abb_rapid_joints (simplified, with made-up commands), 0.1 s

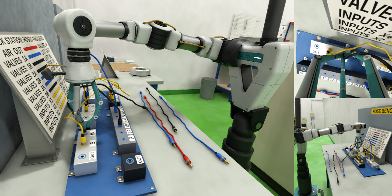R joints 105 -1 -109 30 -69 89 -47, 728 35 82, 0 0 -100, -24 -97 0, 5, tips 0 -8 198, 10 6 199, -6 3 199. Torso joints 276. Base. Camera 682 523 354, -29 -89 -35, -96 29 6
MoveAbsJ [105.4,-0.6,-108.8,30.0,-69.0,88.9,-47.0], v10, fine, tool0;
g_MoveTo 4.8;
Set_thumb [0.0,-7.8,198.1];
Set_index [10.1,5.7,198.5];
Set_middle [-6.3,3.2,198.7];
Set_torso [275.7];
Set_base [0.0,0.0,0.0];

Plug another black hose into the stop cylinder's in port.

MoveAbsJ [104.5,-0.8,-109.0,29.6,-69.1,88.5,-47.3], v80, fine, tool0;
g_MoveTo 0.0;
Set_thumb [0.0,-3.2,197.1];
Set_index [2.0,1.0,196.3];
Set_middle [1.6,-1.2,195.9];
Set_base [-0.1,-0.1,0.0];
